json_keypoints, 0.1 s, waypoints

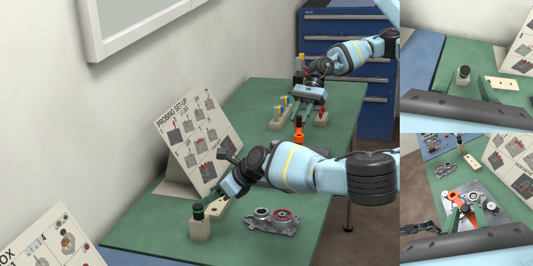R 541 -144 172, 22 72 -66, 95 -30 0, 32. L 677 367 148, 78 -7 -62, -9 -100 0, 55. Base. Camera 181 1522 902, 37 -83 -41, -93 -37 -8
{"right": {"points": [514.5, -230.2, 251.6, 516.3, -136.4, 172.3, 566.2, -152.0, 172.3]}, "left": {"points": [584.0, 375.7, 222.6, 674.1, 330.2, 147.7, 680.7, 404.7, 147.7]}, "base": [0.0, 0.0, 0.000]}

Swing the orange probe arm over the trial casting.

{"right": {"points": [514.9, -231.3, 250.9, 512.7, -135.8, 172.1, 570.4, -153.7, 172.0]}, "left": {"points": [584.1, 376.3, 223.0, 674.2, 330.8, 148.1, 680.8, 405.3, 148.2]}, "base": [0.9, -0.3, 0.000]}
